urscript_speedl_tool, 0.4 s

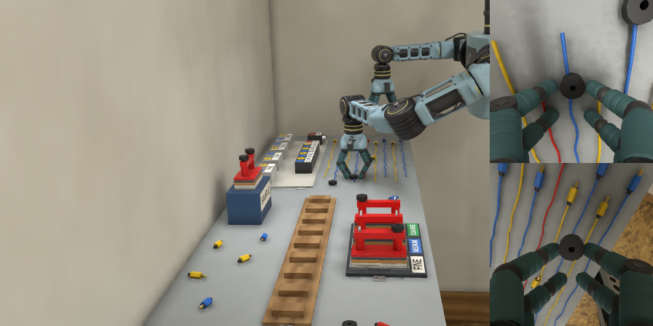R 482 463 2512, 0 100 0, 98 1 21, 22, tips 19 -19 131, 19 20 131, -19 13 129, -19 -13 130. L 317 581 2138, 0 100 0, -95 0 30, 28, tips 18 22 131, 19 -22 131, -19 -22 131, -19 23 131. Base. Camera 596, -2 24 97, 100 6 0

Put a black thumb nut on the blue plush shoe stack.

speedl(in_tool([0.000, 0.000, 0.000, 0.00, 0.00, 0.00]), a=5) # right
rq_move(241) # right
set_thumb([0.000, 0.000, 0.000]) # right
set_index([0.000, 0.000, 0.000]) # right
set_middle([0.000, 0.000, 0.000]) # right
set_ring([0.000, 0.000, 0.000]) # right
speedl(in_tool([0.000, 0.000, 0.000, 0.00, 0.00, 0.00]), a=5) # left
rq_move(241) # left
set_thumb([0.000, -0.025, -0.007]) # left
set_index([0.000, 0.040, -0.015]) # left
set_middle([0.000, 0.037, -0.013]) # left
set_ring([0.000, -0.038, -0.013]) # left
set_base([0.000, 0.000, 0.000])
